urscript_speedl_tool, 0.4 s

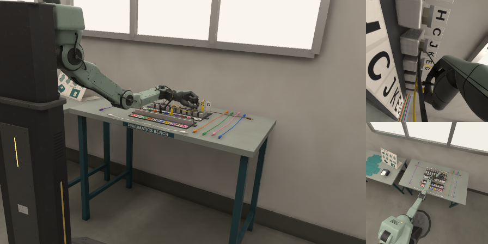R 129 473 1796, 85 40 -34, 45 -21 87, 0, tips 19 43 128, 25 67 130, 8 54 76, -13 51 68. Base. Camera 1400, 2 31 95, 100 -7 0

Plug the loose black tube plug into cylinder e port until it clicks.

speedl(in_tool([0.000, 0.000, 0.000, 0.00, 0.00, 0.00]), a=5)
rq_move(236)
set_thumb([-0.006, -0.061, 0.028])
set_index([-0.012, 0.067, 0.027])
set_middle([0.000, 0.001, 0.031])
set_ring([0.000, -0.005, 0.025])
set_base([0.000, 0.000, 0.000])
